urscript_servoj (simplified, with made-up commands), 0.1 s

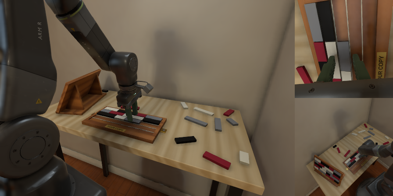R joints -5 22 116 1 32 88, 422 -31 46, 18 3 -98, -98 -11 -18, 35. Torso joints 408. Base. Camera -20 -363 342, 80 47 -37, 51 -86 0
servoj([-0.0859, 0.3774, 2.0231, 0.0240, 0.5584, 1.5284])
rq_move(174)
set_torso([0.408])
set_base([0.000, 0.000, 0.0000])

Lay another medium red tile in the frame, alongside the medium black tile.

servoj([0.0336, 0.3451, 1.9760, 0.0423, 0.6680, 1.4320])
set_base([0.000, 0.000, 0.0001])
